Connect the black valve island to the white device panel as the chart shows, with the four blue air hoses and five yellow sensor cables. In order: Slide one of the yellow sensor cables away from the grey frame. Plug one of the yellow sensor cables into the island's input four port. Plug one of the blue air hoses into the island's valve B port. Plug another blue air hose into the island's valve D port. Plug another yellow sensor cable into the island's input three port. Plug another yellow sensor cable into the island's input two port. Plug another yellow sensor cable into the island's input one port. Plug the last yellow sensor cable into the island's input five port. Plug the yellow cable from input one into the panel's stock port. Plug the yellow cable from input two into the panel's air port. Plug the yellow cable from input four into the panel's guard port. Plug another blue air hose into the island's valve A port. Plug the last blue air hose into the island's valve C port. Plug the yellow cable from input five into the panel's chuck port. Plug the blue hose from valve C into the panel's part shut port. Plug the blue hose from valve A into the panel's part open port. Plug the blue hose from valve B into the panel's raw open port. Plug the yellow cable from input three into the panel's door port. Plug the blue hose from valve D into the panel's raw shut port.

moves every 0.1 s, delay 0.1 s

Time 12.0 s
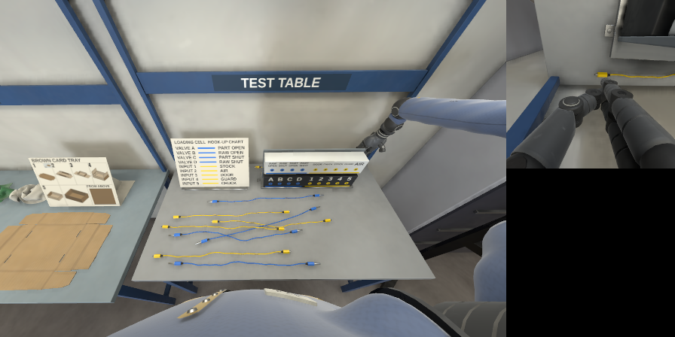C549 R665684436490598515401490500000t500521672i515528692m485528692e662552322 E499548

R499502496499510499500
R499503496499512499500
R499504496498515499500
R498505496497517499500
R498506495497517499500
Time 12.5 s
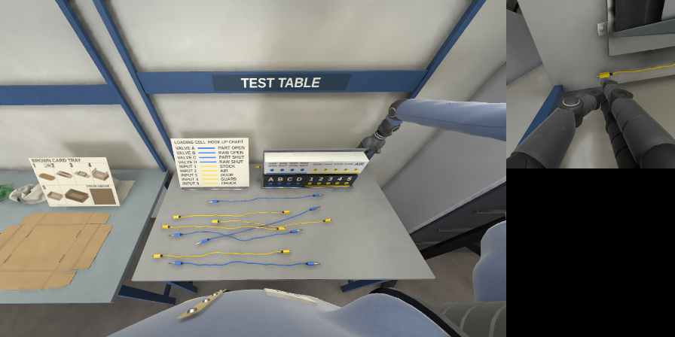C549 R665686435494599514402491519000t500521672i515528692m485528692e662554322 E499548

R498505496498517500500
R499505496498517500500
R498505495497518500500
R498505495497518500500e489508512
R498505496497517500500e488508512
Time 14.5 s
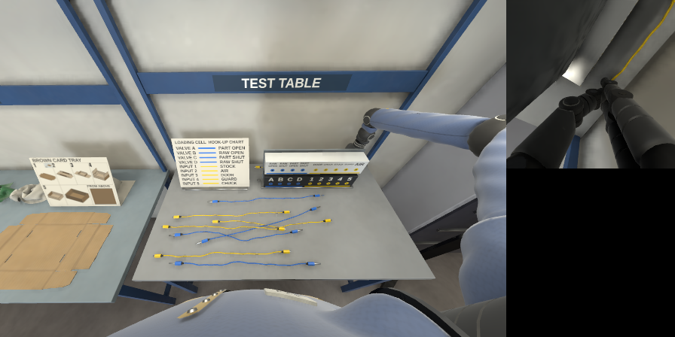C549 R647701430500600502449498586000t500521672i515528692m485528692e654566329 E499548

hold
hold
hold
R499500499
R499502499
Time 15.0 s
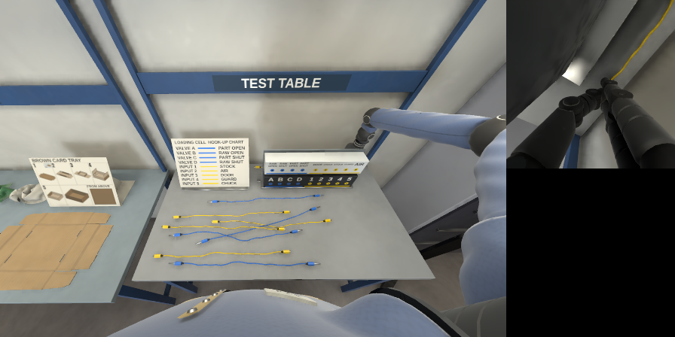C549 R647701430500600503449498586000t500521672i515528692m485528692e655566329 E499548

R499502499
R499502499
R499502499
R499503498
R499503498
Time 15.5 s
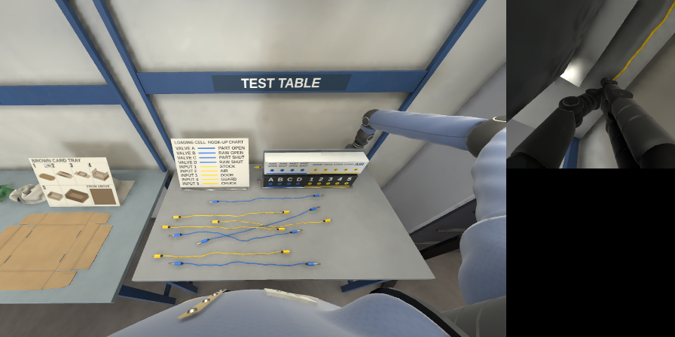C549 R647703430500600503449498586000t500521672i515528692m485528692e654567329 E499548

R499503498
R499503499t500522482i500489499m500487498
R499503499t500522484i500488499m500484498
R499497498t500523484i500487498m500482497
R500496498t500523485i500485498m500482497
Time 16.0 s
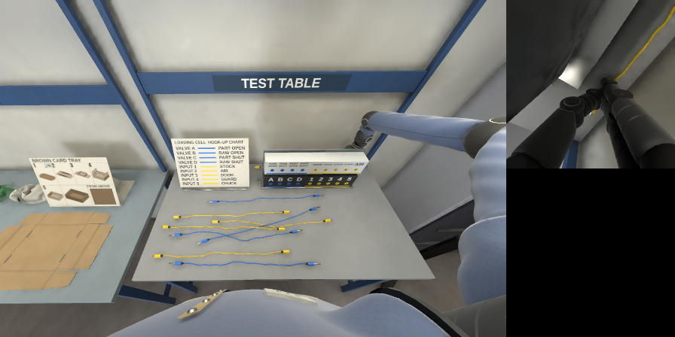C549 R647705430500600503449497586000t500522673i515528692m485528692e654568330 E499548

Rt500523484i500488499m500477496
Rt500525482i500489499m500483498
Rt500521485i500486499m500481497
Rt500520486i500484498m500477496
Ri500485498m500473495
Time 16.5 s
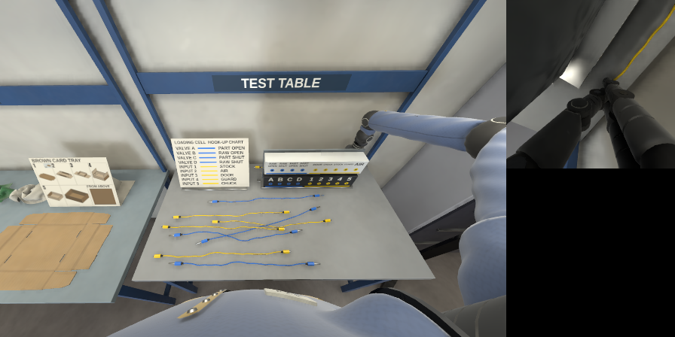C549 R647704430500600503449497586000t500525674i515531692m485530692e654568330 E499548

R502499499t500519487i500486499m500473494
R506499499t500519488i500488498m500471493
R511498499t500518488m500470493
R517498499499500500500m500467492
R523499498t500514490i500487499m500465492
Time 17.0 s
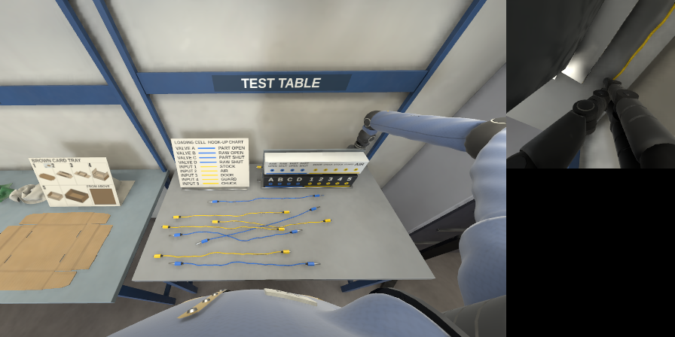C549 R651704430500600503449498586000t500527673i515531691m485528691e655568329 E499548

R528499498i500487499m500464491
R531498493m500462490
R530498488499500499500t500516489i500487499m500461489
R526499478m500459489
R523499469500500500500m500458488
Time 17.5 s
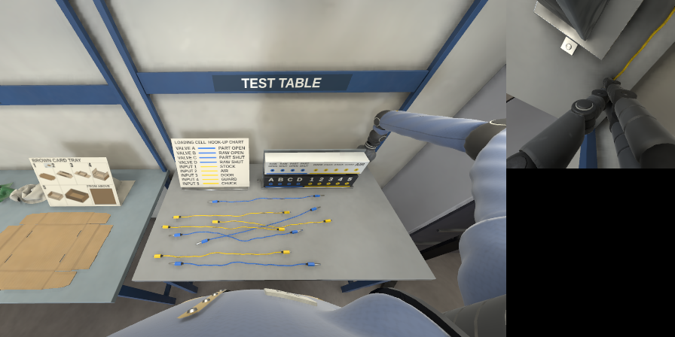C549 R666704427501600499450501587000t500526674i515533692m485527691e655569328 E499548

R517499465t500516489i500483498m500456487
R511499465501499500500t500516489i500484498m500455486
R506499466i500485498m500454486
R503499467i500487498m500453485
R501499466i500488499m500451484
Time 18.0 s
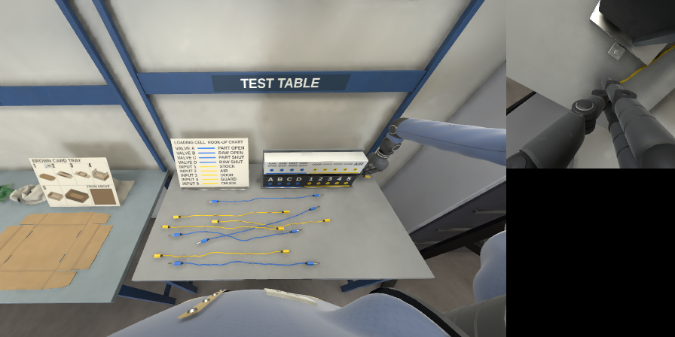C549 R673704410501600500449500586000t500525674i515530692m485525691e667567314 E499548

R500499465i500489499m500450483
R499499464499500501500i500489499m500449482
R497499463
R495499464i500487499m500449482
R492499466t500517489
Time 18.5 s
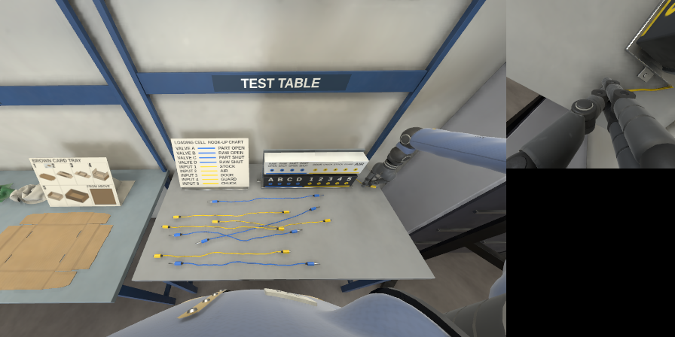C549 R673704391501600500449500586000t500525675i515530692m485524691e679565297 E499548

R488499468m500448481
R485499469
R486499474i500489499m500448480
R488499479m500447480
R490499485i500487498
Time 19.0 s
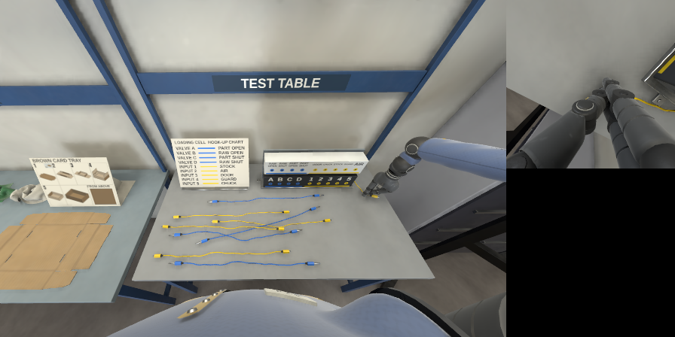C549 R667704375501600500449500586000t500524675i515531692m485523691e685564284 E499548

R493499489i500489499m500448480
R495500494i500487499
Ri500486498
R499499498i500487499m500447479
hold
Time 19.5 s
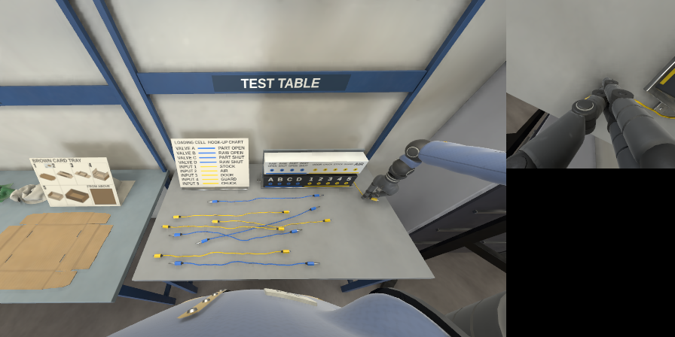C549 R665704372500600500449500586000t500524675i515531692m485522691e686564280 E499548

Ri500486498
hold
R499495498
R499488496i500485498
R499480494
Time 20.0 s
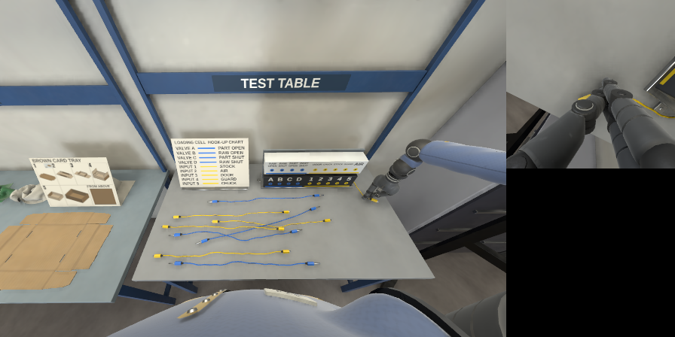C549 R664703371500600499449501586000t500523675i515531692m485522690e686564280 E499548

R499473491m500481496
R500468490m500491499
R499464490m500493499
R499467490t500517488i500486499m500492499
R499472492t500516487i500485498m500493499
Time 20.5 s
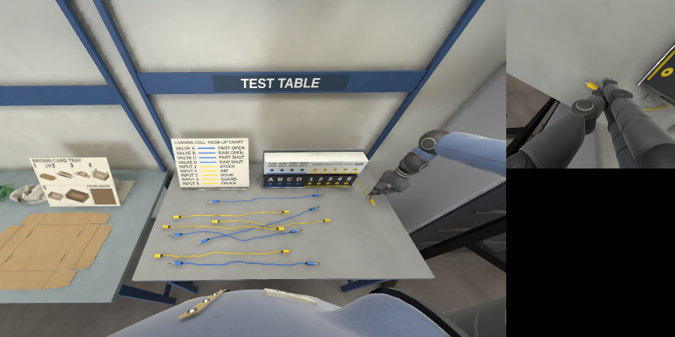C549 R664688367500600500449500586000t500525675i515531692m485527691e689560272 E499548

R499479493i500487499m500491499
R499485495t500516486i500488499
R499490497t500518484i500488499m500492499
Rt500518484i500490499
Rt500523480
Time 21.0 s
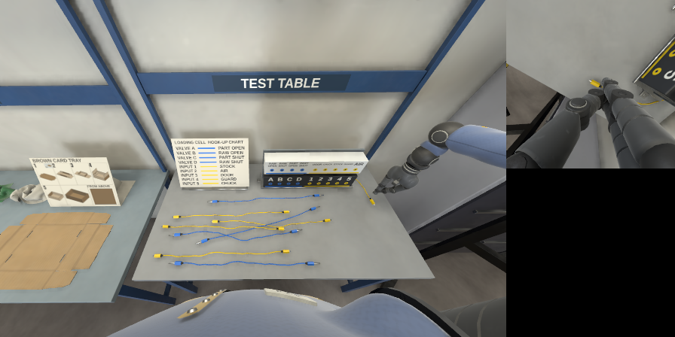C549 R665679364500600500449500586000t500524674i515530692m485528691e691557267 E499548

Rt500520482i500491499m500494500
Rt500516485i500486499m500489499
Rt500511488i500492499m500494499
Rt500478505i500514500m500515500
Rt500437512i500544495m500541496
Rt500400505i500559489m500558490
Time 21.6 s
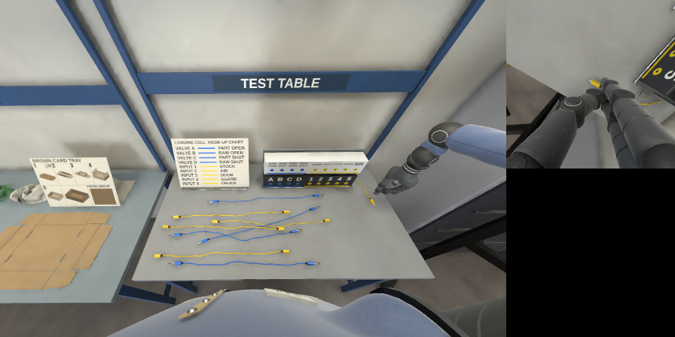C549 R665680364500600499449501586000t500522673i515527692m485526691e691557267 E499548

Rt500410498i500545490m500552487
Rt500437488i500529490
Rt500471491i500514494m500515494
Rt500489496i500507497m500505498
Rt500498500m500501500
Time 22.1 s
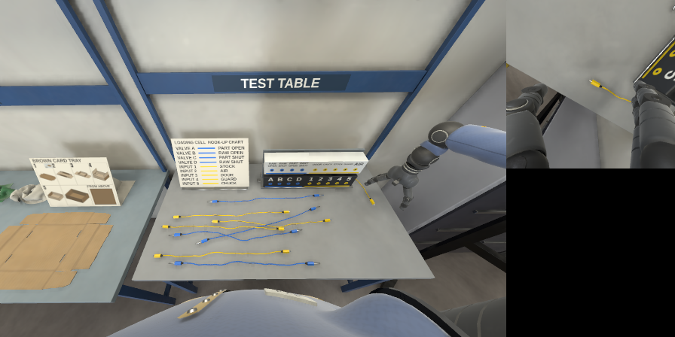C549 R665680364500600499449501586152t500409675i515588680m485591679e691557267 E499548

B499501500
Rt500501501m500499500 B493507500
Rt500501501 B483517499
B473526499
Ri500499499 B465533499
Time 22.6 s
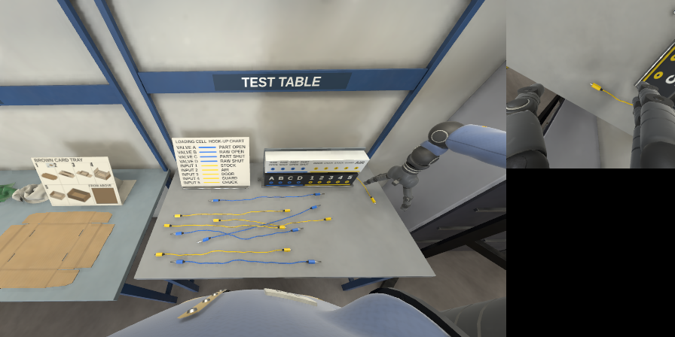C549 R664680363500600499449501586152t500407675i515592679m485591679e688557263 E499548

Rt500501501m500500499 B460538498
B459540498
B460539498
B464534498
B471527499
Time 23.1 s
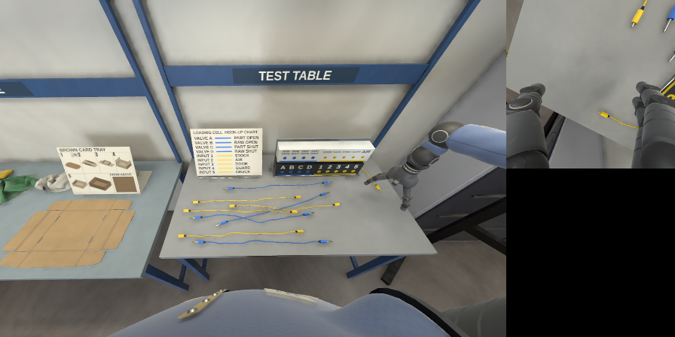C549 R664679364500600500449501586152t500408676i515590678m485590679e689558265 E499548

B480519499
hold
hold
hold
hold
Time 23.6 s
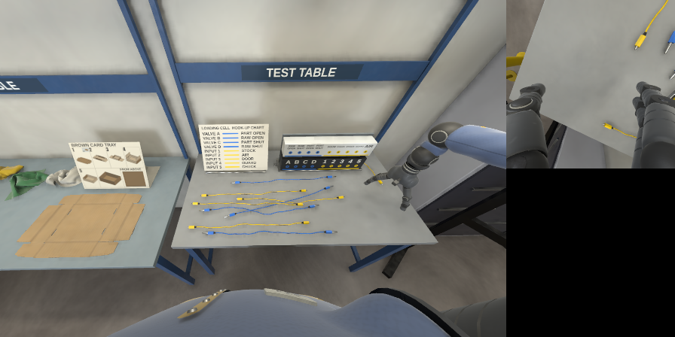C549 R666680365500600499449501586152t500408676i515591678m485591678e692558268 E499548

hold
hold
hold
hold
hold
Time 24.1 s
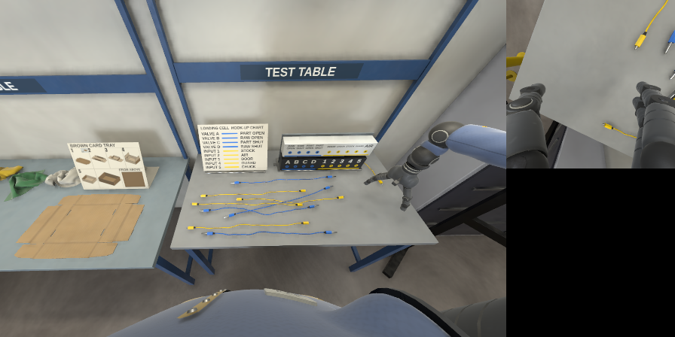C549 R665679364500600499449501586152t500408676i515591678m485591678e691557267 E499548

E493504
E473515
R498497498 E449529
E437536
E446531
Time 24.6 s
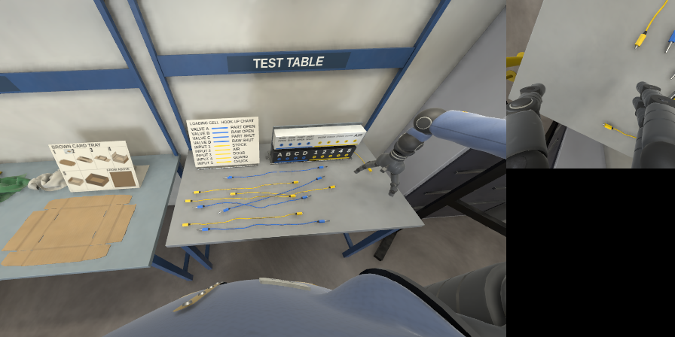C552 R651678380500600499441501581152t500408676i515591678m485591678e686556285 E494551

hold
hold
hold
hold
hold
